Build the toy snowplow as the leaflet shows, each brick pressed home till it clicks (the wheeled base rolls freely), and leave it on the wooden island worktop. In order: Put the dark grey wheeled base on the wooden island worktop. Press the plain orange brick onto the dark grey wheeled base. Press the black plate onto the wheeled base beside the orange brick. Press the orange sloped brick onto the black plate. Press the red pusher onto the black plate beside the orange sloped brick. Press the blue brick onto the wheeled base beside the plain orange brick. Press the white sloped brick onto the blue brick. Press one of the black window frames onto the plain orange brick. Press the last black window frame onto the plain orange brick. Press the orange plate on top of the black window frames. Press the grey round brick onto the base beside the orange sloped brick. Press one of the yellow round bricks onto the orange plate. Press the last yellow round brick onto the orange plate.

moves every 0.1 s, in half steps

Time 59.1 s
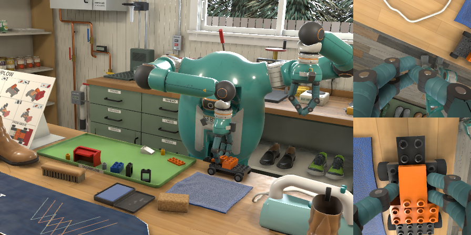C516 R543624569500600501550499587033t500476645i512526646m488526646e476561603 L600575547501600500401501516000t500504645i512496646m488496646e652542596

R500482500t500497500m500501500
R496464500t500497500i500501500m500501500
R485452502t500494500i500504500m500504500
R454460505500502500500t500486500i500512500m500512500
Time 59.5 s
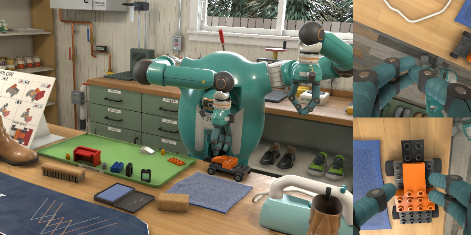C516 R540615569500600501550499586040t500471645i512528646m488528646e475557604 L600575547501600500401501516000t500504645i512496646m488496646e652542596

R424478507500508500500t500479501i500520501m500520501e434482523
R417492507500528500500t500474500i500526500m500526500e432486526
R424496507501546502500t500478500i500525500m500525500
R417498507503548501500t500484500
